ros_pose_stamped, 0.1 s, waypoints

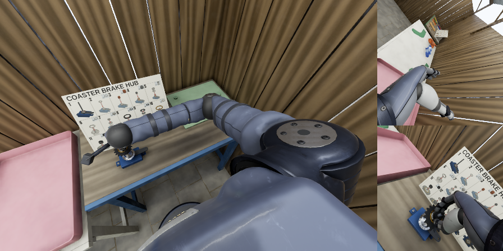R 497 26 984, 3 1 -100, 98 18 4, 17, tips 14 29 124, 25 59 125, 7 63 125, -10 43 56, -22 42 51. L 477 445 1338, 100 1 7, -2 -92 40, 96, tips 15 12 123, 21 -106 124, 4 -106 125, -13 -107 122, -28 -104 102. Base. Head -36 55. Camera 109 -42 1519, 47 -34 -82, -59 -80 0
right_pose: {position: {x: 0.4974, y: 0.0264, z: 0.9841}, orientation: {x: 0.640, y: 0.769, z: 0.016, w: 0.008}}
right_gripper: {position: 0.0168}
right_thumb: {thumb_x: 0.0137, thumb_y: 0.0291, thumb_z: 0.1239}
right_index: {index_x: 0.0248, index_y: 0.0593, index_z: 0.1253}
right_middle: {middle_x: 0.0068, middle_y: 0.0625, middle_z: 0.1253}
right_ring: {ring_x: -0.0102, ring_y: 0.0426, ring_z: 0.0558}
right_little: {little_x: -0.0218, little_y: 0.0415, little_z: 0.0511}
left_pose: {position: {x: 0.4766, y: 0.4447, z: 1.3382}, orientation: {x: 0.667, y: 0.142, z: 0.716, w: 0.147}}
left_gripper: {position: 0.0960}
left_thumb: {thumb_x: 0.0150, thumb_y: 0.0120, thumb_z: 0.1231}
left_index: {index_x: 0.0211, index_y: -0.1057, index_z: 0.1242}
left_middle: {middle_x: 0.0040, middle_y: -0.1062, middle_z: 0.1253}
left_ring: {ring_x: -0.0126, ring_y: -0.1069, ring_z: 0.1215}
left_little: {little_x: -0.0282, little_y: -0.1044, little_z: 0.1022}
base: {forward: 0.0000, left: 0.0000, turn_left: 0.000}
head: {pan: -0.636, tilt: 0.953}

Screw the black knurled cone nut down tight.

right_pose: {position: {x: 0.4975, y: 0.0249, z: 0.9842}, orientation: {x: 0.774, y: 0.633, z: 0.010, w: 0.014}}
right_gripper: {position: 0.0018}
right_thumb: {thumb_x: 0.0217, thumb_y: 0.0501, thumb_z: 0.1169}
right_index: {index_x: 0.0217, index_y: 0.0471, index_z: 0.1206}
right_middle: {middle_x: 0.0060, middle_y: 0.0509, middle_z: 0.1202}
right_ring: {ring_x: -0.0102, ring_y: 0.0426, ring_z: 0.0559}
right_little: {little_x: -0.0211, little_y: 0.0407, little_z: 0.0514}
left_pose: {position: {x: 0.4767, y: 0.4439, z: 1.3380}, orientation: {x: 0.667, y: 0.142, z: 0.716, w: 0.147}}
base: {forward: 0.0000, left: 0.0000, turn_left: -0.001}
head: {pan: -0.634, tilt: 0.954}
